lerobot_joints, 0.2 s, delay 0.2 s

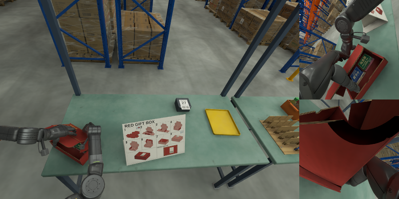R joints 73 27 -76 62 90 -48 -58, 640 -116 71, 33 -7 -94, 22 98 0, 50, tips 15 14 125, 20 80 126, 4 79 125, -12 80 122, -27 82 109. L joints 84 14 -79 99 48 -84 49, 496 -50 195, 11 15 -98, -86 50 -2, 96, tips 15 12 123, 21 -105 124, 4 -107 125, -12 -107 122, -27 -104 103. Torso joints 314. Base. Camera 197 -574 1014, 69 13 -71, 28 -96 9
{"right_j1.pos": 72.8, "right_j2.pos": 27.3, "right_j3.pos": -76.0, "right_j4.pos": 62.2, "right_j5.pos": 90.3, "right_j6.pos": -48.4, "right_j7.pos": -57.7, "right_grip.pos": 52, "right_thumb_x.pos": 15.1, "right_thumb_y.pos": 14.4, "right_thumb_z.pos": 124.6, "right_index_x.pos": 20.1, "right_index_y.pos": 79.7, "right_index_z.pos": 126.0, "right_middle_x.pos": 4.2, "right_middle_y.pos": 79.0, "right_middle_z.pos": 125.2, "right_ring_x.pos": -12.2, "right_ring_y.pos": 80.0, "right_ring_z.pos": 121.5, "right_little_x.pos": -27.2, "right_little_y.pos": 82.2, "right_little_z.pos": 108.9, "left_j1.pos": 84.0, "left_j2.pos": 13.7, "left_j3.pos": -78.9, "left_j4.pos": 98.6, "left_j5.pos": 48.0, "left_j6.pos": -83.6, "left_j7.pos": 48.7, "left_grip.pos": 100, "left_thumb_x.pos": 15.4, "left_thumb_y.pos": 11.8, "left_thumb_z.pos": 123.1, "left_index_x.pos": 21.1, "left_index_y.pos": -105.4, "left_index_z.pos": 123.9, "left_middle_x.pos": 3.9, "left_middle_y.pos": -106.5, "left_middle_z.pos": 125.1, "left_ring_x.pos": -12.5, "left_ring_y.pos": -107.2, "left_ring_z.pos": 121.9, "left_little_x.pos": -27.4, "left_little_y.pos": -103.6, "left_little_z.pos": 102.6, "t1.pos": 313.8, "forward.pos": 0.0, "left.pos": 0.0, "turn_left.pos": 0.0}

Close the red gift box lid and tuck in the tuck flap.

{"right_j1.pos": 72.6, "right_j2.pos": 27.6, "right_j3.pos": -76.1, "right_j4.pos": 63.0, "right_j5.pos": 90.4, "right_j6.pos": -48.4, "right_j7.pos": -58.0, "right_grip.pos": 52, "right_thumb_x.pos": 15.0, "right_thumb_y.pos": 14.8, "right_thumb_z.pos": 124.9, "right_index_x.pos": 22.2, "right_index_y.pos": 79.4, "right_index_z.pos": 126.2, "right_middle_x.pos": 4.2, "right_middle_y.pos": 79.5, "right_middle_z.pos": 125.6, "right_ring_x.pos": -12.1, "right_ring_y.pos": 80.2, "right_ring_z.pos": 121.5, "right_little_x.pos": -27.2, "right_little_y.pos": 82.3, "right_little_z.pos": 108.9, "left_j1.pos": 75.4, "left_j2.pos": 19.7, "left_j3.pos": -82.7, "left_j4.pos": 109.8, "left_j5.pos": 24.1, "left_j6.pos": -76.1, "left_j7.pos": 59.9, "left_grip.pos": 100, "left_thumb_x.pos": 14.9, "left_thumb_y.pos": 9.3, "left_thumb_z.pos": 124.0, "left_index_x.pos": 21.1, "left_index_y.pos": -103.4, "left_index_z.pos": 124.9, "left_middle_x.pos": 3.9, "left_middle_y.pos": -103.5, "left_middle_z.pos": 125.1, "left_ring_x.pos": -12.5, "left_ring_y.pos": -104.1, "left_ring_z.pos": 121.9, "left_little_x.pos": -28.4, "left_little_y.pos": -102.6, "left_little_z.pos": 103.6, "t1.pos": 315.1, "forward.pos": 0.0, "left.pos": 0.0, "turn_left.pos": 0.0}
